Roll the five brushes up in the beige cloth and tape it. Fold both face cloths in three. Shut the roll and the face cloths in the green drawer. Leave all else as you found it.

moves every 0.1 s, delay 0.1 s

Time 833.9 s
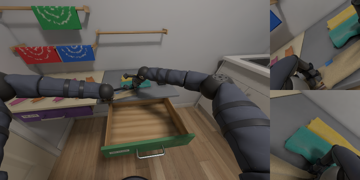C539 R500608388491600498477500597000t514536625i525550626m506548626r490543558l478541552e573548315 L460607363496598518533518407013t515470625i524441626m506443625r490460566l478461560e399538302 E500539

Rt501509498r500499501l500499501 Lm500504500
Rr500499502 Lm500504500
Rl500499502 Lt500499500m500500499
Lt500494499i500502500m500501499r500500499l501500499
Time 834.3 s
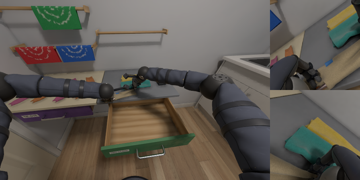C539 R500608388491600498477500597000t514536625i524551626m507549626r490542559l478540554e573548315 L460607363496598517533518407012t515470624i524440625m506446625r490460566l478461560e399538302 E500539

Lt500492498i500503499m500502498r500500497l501500497
Lm500503499
Rr500500501 Li499503499r500500497l500500497
Lt500497500r500499498l500499498
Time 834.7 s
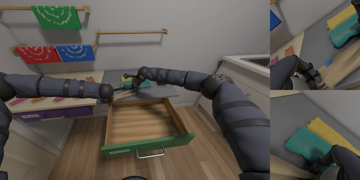C539 R500608388491600498477500597000t514536625i524551626m507549626r490542560l478540554e573548315 L460607363496598517533518407003t515464623i523443624m506448624r490460563l479461557e399538302 E500539

Lr500499498l500499498
Li500501500r500499498
Lt501498499i500502500m500502500l500499499
Lt501496499i500503500m500502500r500499498l500499499
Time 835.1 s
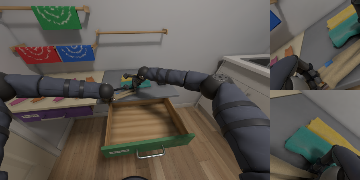C539 R500608388491600498477500597000t514536625i524551626m507549626r490542561l478540555e573548315 L460607363496598517533518407001t515462623i523444624m506448624r490459560l479460555e399538302 E500539

Lt501495498m500503499r500499498l500499498
Lt500496499i500503499r500499498
Lt500499500i500501500m500501500
hold
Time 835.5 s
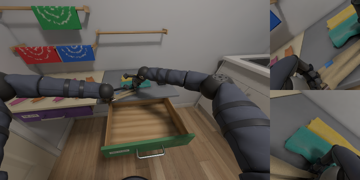C539 R500608388491600498477500597000t514536625i524551626m507549626r490542561l478540555e573548315 L460607363496598517533517407000t516459622i523446624m506450624r490458558l478459553e399538302 E500539

Lt500499500m499502500
Lt500498499i500502499m499503499
Lt500496499i500503499
Lm500503499r499499499l500500499
